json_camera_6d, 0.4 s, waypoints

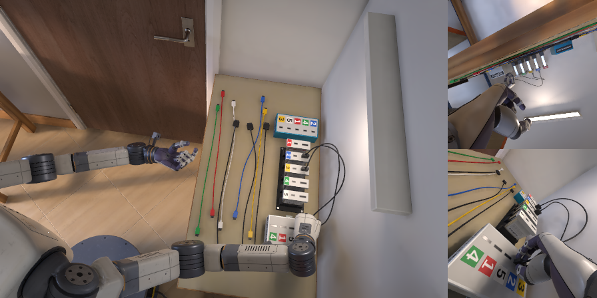R 258 265 1119, 23 36 90, 18 -93 32, 7, tips 14 37 123, 24 59 125, 6 60 125, -10 42 60, -22 40 55. L -113 -5 1160, 64 -39 -66, -72 -61 -33, 10, tips 15 -29 124, 15 -65 125, 7 -44 74, -10 -40 66, -22 -39 60. Base. Camera 2000, 4 -40 -91
{"right": {"position": [0.258, 0.265, 1.119], "rotation": [-0.955, -0.089, 0.283, 0.183, -0.928, 0.324], "gripper": 0.007, "thumb": [0.014, 0.037, 0.123], "index": [0.024, 0.059, 0.125], "middle": [0.006, 0.060, 0.125], "ring": [-0.010, 0.042, 0.060], "little": [-0.022, 0.040, 0.055]}, "left": {"position": [-0.113, -0.005, 1.160], "rotation": [0.280, -0.685, 0.673, -0.718, -0.615, -0.327], "gripper": 0.010, "thumb": [0.015, -0.029, 0.124], "index": [0.015, -0.065, 0.125], "middle": [0.007, -0.044, 0.074], "ring": [-0.010, -0.040, 0.066], "little": [-0.022, -0.039, 0.060]}, "base": [0.000, 0.000, 0.000]}

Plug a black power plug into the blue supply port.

{"right": {"position": [0.259, 0.266, 1.122], "rotation": [-0.955, -0.090, 0.282, 0.184, -0.927, 0.326], "gripper": 0.025, "thumb": [0.016, 0.026, 0.124], "index": [0.024, 0.066, 0.125], "middle": [0.007, 0.065, 0.125], "ring": [-0.010, 0.041, 0.064], "little": [-0.021, 0.039, 0.059]}, "left": {"position": [-0.112, -0.005, 1.161], "rotation": [0.280, -0.685, 0.673, -0.717, -0.615, -0.328], "gripper": 0.010, "thumb": [0.015, -0.029, 0.124], "index": [0.015, -0.065, 0.125], "middle": [0.007, -0.044, 0.074], "ring": [-0.010, -0.040, 0.066], "little": [-0.021, -0.039, 0.060]}, "base": [0.000, 0.000, 0.000]}
